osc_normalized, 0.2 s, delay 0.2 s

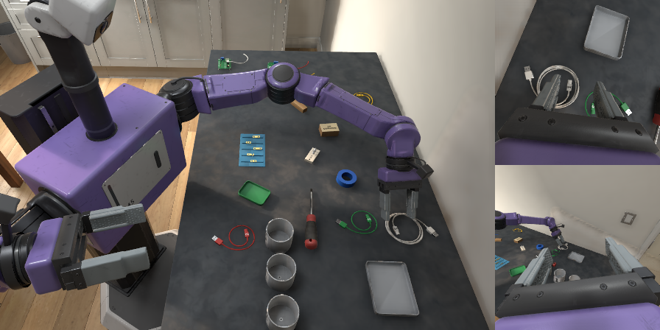R 363 -201 418, 69 72 -7, 69 -62 37, 94. L 714 294 72, 35 -50 -79, -82 -57 0, 59. Base. Camera 611 -335 837, -32 57 -75, 87 49 0

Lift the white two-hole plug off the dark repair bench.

[0.000, 0.000, 0.000, 0.000, 0.000, 0.000, -1.00, 0.021, -0.002, -0.035, -0.006, -0.003, 0.006, 0.11, 0.000, 0.000, 0.000]
